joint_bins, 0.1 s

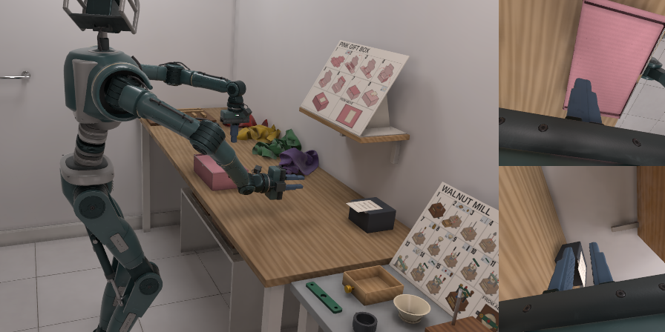R joints 68 49 -115 79 -47 -52 55, 639 -336 922, 100 -2 -7, 7 -1 100, 22. L joints 82 15 -89 69 84 -87 -36, 540 54 969, -1 -1 -100, -100 0 1, 0. Torso joints 461. Base. Camera -232 -1813 1586, 39 86 -34, 92 -40 6

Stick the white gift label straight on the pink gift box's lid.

128 128 128 128 128 128 128 51 128 128 128 128 128 128 128 0 128 134 115 128
